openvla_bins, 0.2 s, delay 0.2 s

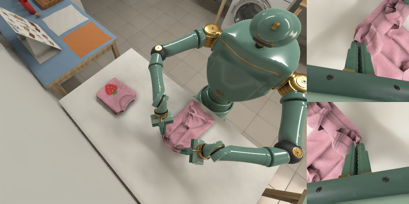R 54 169 827, 10 83 54, -98 18 -9, 3. L 156 261 781, -53 27 81, 21 -88 43, 3. Base. Camera 948, -2 -42 -91

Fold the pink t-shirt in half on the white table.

139 112 120 124 117 107 0 140 112 119 126 134 151 0 128 128 128
